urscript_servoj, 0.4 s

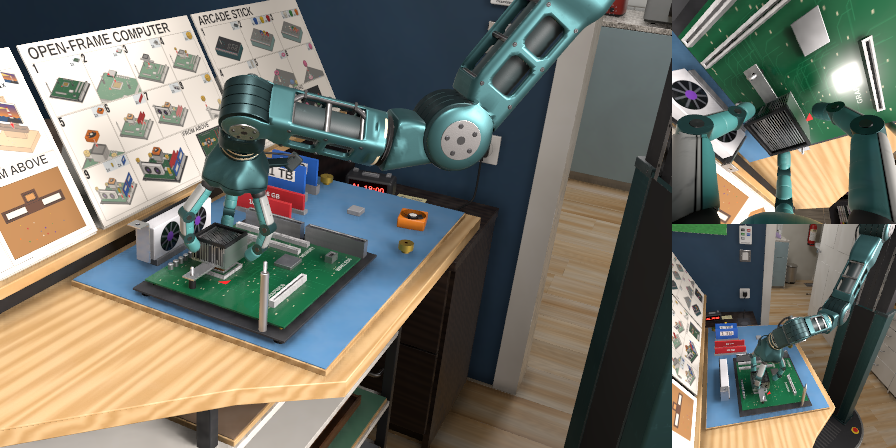R joints -7 27 76 -46 -97 -89, 557 -33 86, 14 -8 -99, -1 100 -8, 76, tips 0 -47 152, 40 23 152, -40 23 152. Torso joints 776. Base. Camera 478 946 563, -8 -91 -41, -100 5 7
servoj([-0.1234, 0.4640, 1.3253, -0.7962, -1.6993, -1.5516])
rq_move(124)
set_thumb([0.000, -0.047, 0.152])
set_index([0.040, 0.023, 0.152])
set_middle([-0.040, 0.023, 0.152])
set_torso([0.776])
set_base([0.000, 0.000, 0.0000])

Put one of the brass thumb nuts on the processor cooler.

servoj([-0.1227, 0.4678, 1.3816, -0.8028, -1.7401, -1.5952])
